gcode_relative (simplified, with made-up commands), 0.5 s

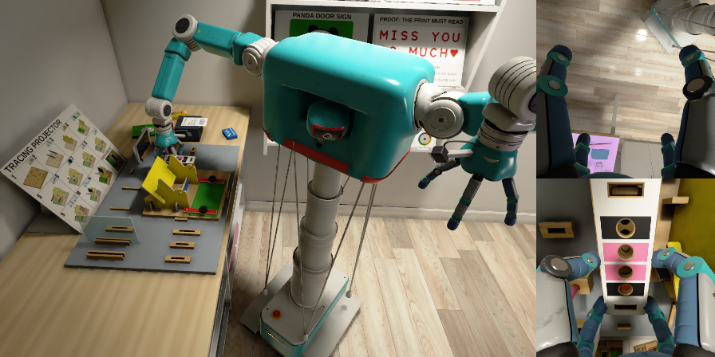R 238 -554 99, -2 2 -100, 99 -17 -2, 60, tips 0 -39 123, 39 0 123, 0 35 122, -35 0 122. L 265 390 464, 0 0 -100, 0 -100 0, 126, tips 0 73 123, 73 0 123, 0 -73 123, -73 0 123. Base. Camera 829 377 862, -61 -47 -63, -62 78 2

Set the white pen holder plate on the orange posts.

T1 G91 G1 X-0.6 Y-0.4 Z-11.6 A0.0 B0.0 C0.0 S45.4
T1 M100 (middle) 1.0 1.0 1.0
T1 M100 (ring) -1.0 0.0 0.0
